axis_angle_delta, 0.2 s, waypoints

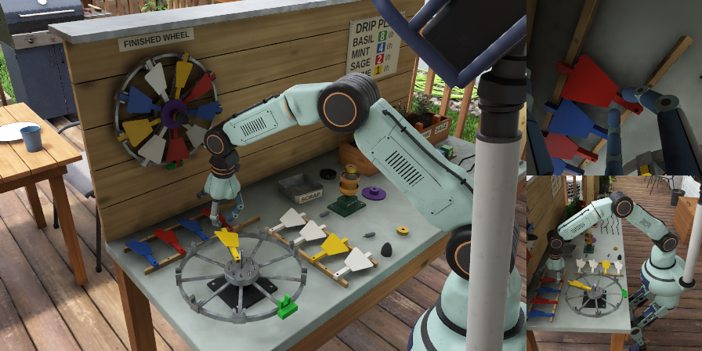R 599 37 888, 10 -2 -99, -96 24 -10, 84, tips 0 -108 131, 18 10 146, -18 10 146. Base. Camera -97 822 1607, 50 -71 -49, -82 -58 0

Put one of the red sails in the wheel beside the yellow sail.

position: 0.0 0.0 -0.9; gripper: 8.4; thumb: 0.0 0.1 0.0; index: 0.0 0.0 0.0; middle: 0.0 0.0 0.0
base: 0.0 0.0 0.0
